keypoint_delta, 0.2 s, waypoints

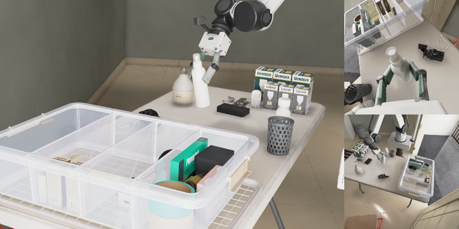R 94 361 1448, -37 74 -56, -74 12 66, 42. Base. Camera 538, 1 31 95, 100 -3 0

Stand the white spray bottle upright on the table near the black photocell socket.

R543527545459475494476469487 B500500500
